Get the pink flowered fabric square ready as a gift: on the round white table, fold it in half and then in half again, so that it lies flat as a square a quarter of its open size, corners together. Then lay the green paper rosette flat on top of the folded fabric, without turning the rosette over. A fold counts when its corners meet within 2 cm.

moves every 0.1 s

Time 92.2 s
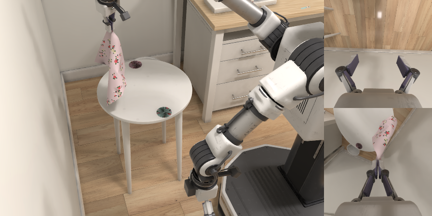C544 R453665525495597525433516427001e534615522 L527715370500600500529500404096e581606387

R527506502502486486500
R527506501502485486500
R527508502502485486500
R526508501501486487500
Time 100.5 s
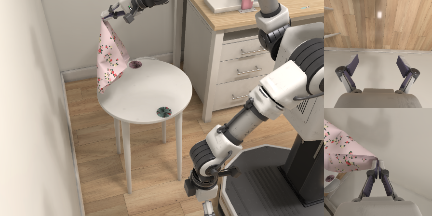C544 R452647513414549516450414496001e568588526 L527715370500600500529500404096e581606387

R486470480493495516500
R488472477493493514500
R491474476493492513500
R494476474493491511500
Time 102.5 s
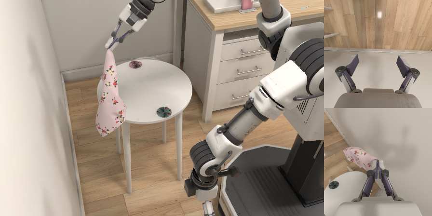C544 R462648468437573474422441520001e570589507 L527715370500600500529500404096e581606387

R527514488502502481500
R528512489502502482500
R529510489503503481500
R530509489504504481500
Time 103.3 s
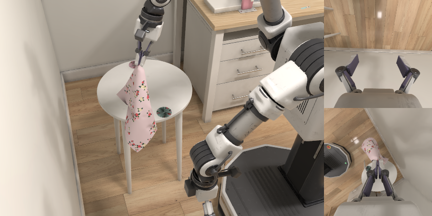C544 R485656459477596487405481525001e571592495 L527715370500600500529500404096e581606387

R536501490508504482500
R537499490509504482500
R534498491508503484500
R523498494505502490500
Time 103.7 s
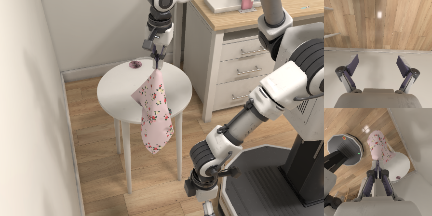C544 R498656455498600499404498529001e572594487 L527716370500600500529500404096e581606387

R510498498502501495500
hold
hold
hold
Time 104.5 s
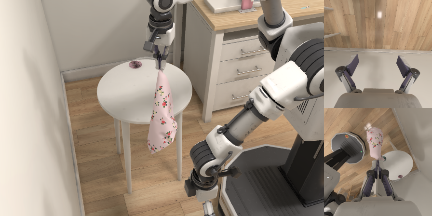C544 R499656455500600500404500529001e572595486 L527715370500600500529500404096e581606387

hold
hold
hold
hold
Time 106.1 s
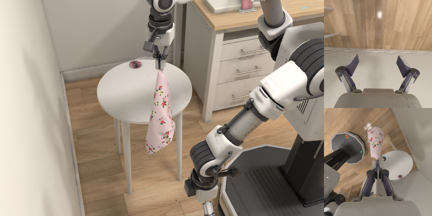C544 R499656455500600500404500529001e572595486 L527715370500600500529500404096e581606387

hold
hold
hold
hold
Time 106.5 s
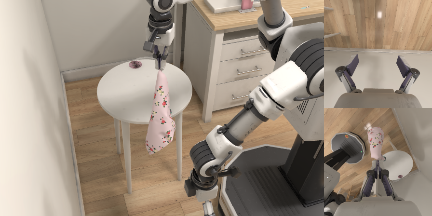C544 R499656455500600500404500529001e572595486 L527715370500600500529500404096e581606387

hold
hold
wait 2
R501499501500487500500 L503505508505493497464
R501499501500474500500 L506511516511486495500
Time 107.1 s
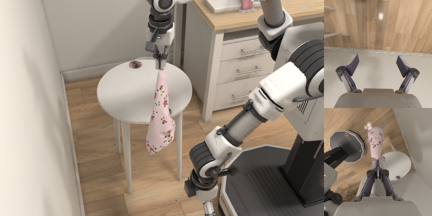C544 R499655455500600500402500519001e572595486 L527717372502600504535503406089e581606386

R501500500500466500500 L506514521514483493500
R501500500500465500500 L505512522514483492500
R501499501500466500500 L504510522514484492500
R501499502500466500500 L503509523515484492500
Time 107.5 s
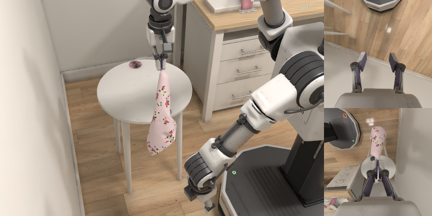C544 R499656455500600501403500478001e572595486 L529721379509597521553513417060e577611384

R501499501500466500500 L501508523516484492500
R501500501500465500500 L500506523516483492500
R501499500500465500500 L499505523516483491500
R501499501500465500500 L497503522516484491500
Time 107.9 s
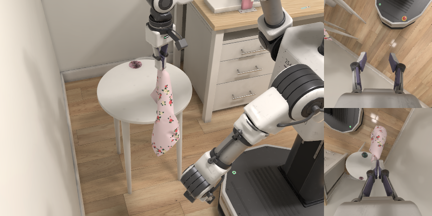C544 R499656455500600501427500431001e572595486 L529724389513588546575522437060e573617380

R501499501500465500500 L495501522517485492500
R501500501500465500500 L494500522517485492500
R501500501500465500500 L493498520517485492500
R501499501500465500500 L492498519517485492500
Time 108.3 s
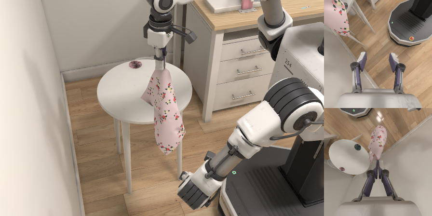C544 R499656455500600501467501406001e572595486 L526725397511574567588524459060e570624377

R501499501500466500500 L490496517518485492500
R501499501500466500500 L488495516518485492500
R501499501500465500500 L487493514518486493500
R501499501500466500500 L486493512518486493500
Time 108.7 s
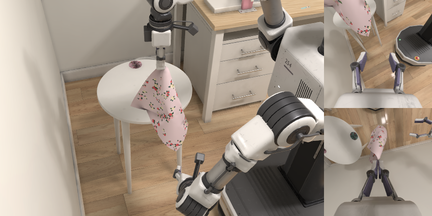C544 R499656455500600501513501401001e572595486 L521723403503555583596521482060e567630374

R501499501500466500500 L485492510519486494500
R501500501500465500500 L484491508519486494500
R501500501500465500500 L483490505519487494500
R501500501500465500500 L482489502520487494500
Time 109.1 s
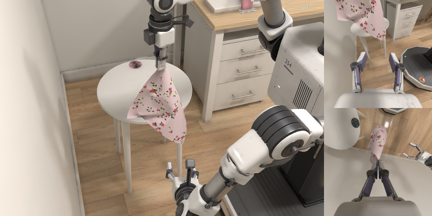C544 R499656455500600500557501418001e572595486 L514719406491532594599513505060e565638371

R501499501500465500500 L482489499520487495500
R501499501500466500500 L482489496520487496500
R502499501500465500500 L483489493520487496500
R501499501500466500500 L484490492519488497500
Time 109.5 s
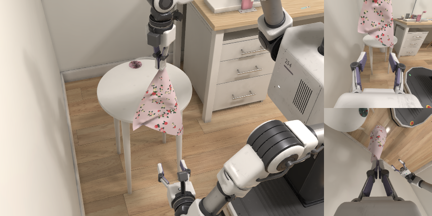C544 R499656455500600500588500453001e572595486 L507715404476508597597503524060e563646367

R501499501500466500500 L490494494512492498500
R501500501500467500500 L496497498
R501500502500478500500 L500499501501499500500
L501498501
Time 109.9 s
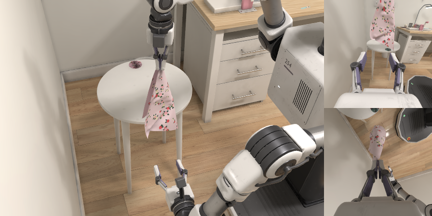C544 R499656455500600500599500487001e572595486 L505714402471500596596500529060e563649366

L501499501
hold
hold
hold
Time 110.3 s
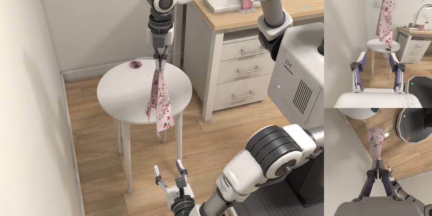C544 R499656455500600500599500487001e572595486 L505714402471500596596500529060e563649366

R501499501499499500500
L502498502
hold
L501498502
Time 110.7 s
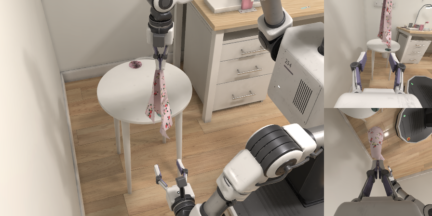C544 R499656455500600500599500488001e572595487 L505714403471500596596500529060e563649366

hold
hold
hold
hold
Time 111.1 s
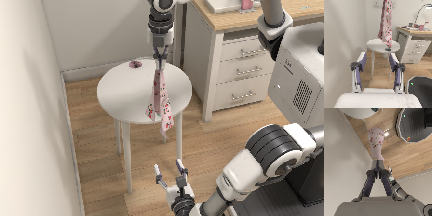C544 R499656455500600500599500488001e572595487 L505714403471500596596500529060e563649367

hold
hold
hold
hold
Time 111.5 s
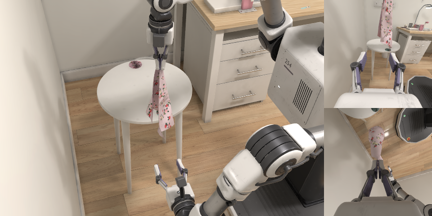C544 R499656455500600500599500488001e572595487 L505714403471500596596500529060e563649367

hold
hold
hold
hold
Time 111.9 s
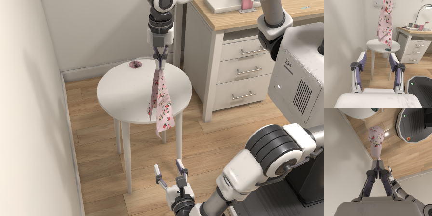C544 R499656455500600500599500488001e572595487 L505714403471500596596500529060e563649367

hold
hold
hold
hold
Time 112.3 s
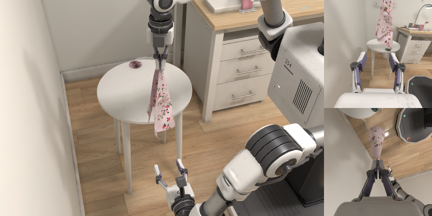C544 R499656455500600500599500488001e572595487 L505714403471500596596500529060e563649367

hold
hold
hold
R500499501500494500500
R499499500500487500500
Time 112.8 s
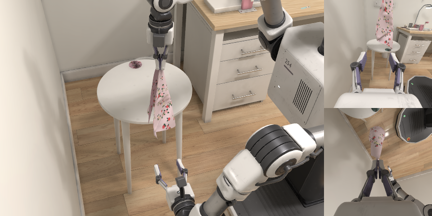C544 R499656455500600500600500490001e572595487 L505714403471500596596500529060e563649367

R498500500500483500500
R498500500500483500500
R498500500500483500500
R498499500500483500500
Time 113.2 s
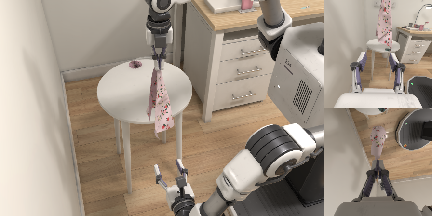C544 R498656455500600500599500511001e571596486 L505714403471500596596500529060e563649367

R498499500500483501500
R498499500500483501500
R498499500500483500500
R498500501500484500500
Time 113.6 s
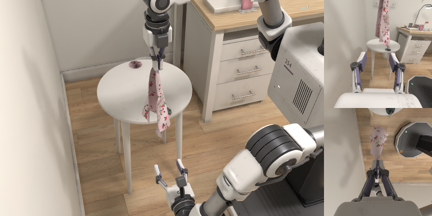C544 R497655454500600500593500536001e570596486 L505714403471500596596500529060e563648367

R498500501500483500500
R498499500499484500500
R499499500499490500500
hold
